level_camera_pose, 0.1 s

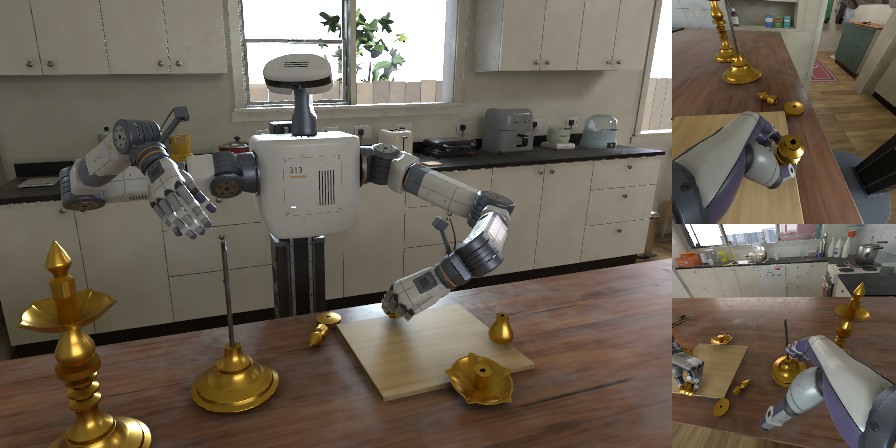R -248 236 862, 63 77 8, 13 0 -99, 96, tips 15 -12 123, 21 106 124, 4 106 125, -13 107 122, -28 104 102. L 121 469 933, -29 79 54, 88 0 47, 12, tips 15 -28 124, 15 -64 125, 6 -45 63, -10 -41 57, -22 -42 51. Base. Camera 505, 0 29 96, 100 2 0
R438559465563577508513500401096t500500500i500500500m500500500r500500500l500500500 L530617483471579554588500547012t500500500i500500500m500500500r500500500l500500500 B500500500

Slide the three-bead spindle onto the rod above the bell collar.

R438559466 L530614483469579553586500550000t503480494i503519494r500498499l501501500
